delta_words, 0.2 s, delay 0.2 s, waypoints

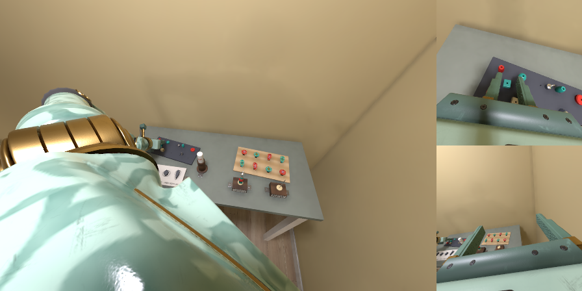R 435 240 -40, 7 7 99, 100 -1 -7, 110. L -343 636 564, 12 69 71, 99 0 -17, 31. Base. Head 45 50. Camera 684, 0 77 64, 100 0 0

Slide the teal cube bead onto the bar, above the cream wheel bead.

R away 1 L down 19 away 2 ccw 1 B500499500 E499500
